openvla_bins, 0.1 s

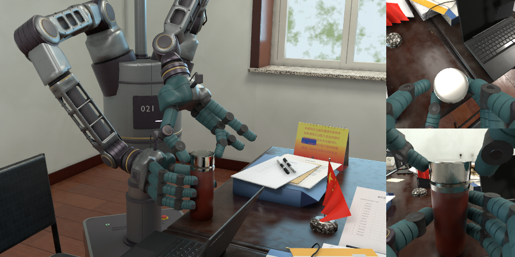R 14 168 1319, 78 24 -58, -62 18 -76, 61, tips 0 -46 231, 37 43 234, 0 43 234, -37 43 234. L 22 65 1295, 30 90 -33, -86 10 -49, 81, tips 0 56 232, 37 -157 213, 0 -53 234, -37 -160 210. Camera 1319, 1 -97 -23

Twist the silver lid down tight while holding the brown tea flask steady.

128 128 128 128 128 128 58 128 128 128 128 128 128 128 128 128 128 128 128 127 128 128 127 114 124 102 128 128 128 128 127 127 128 128 128 128 128 128
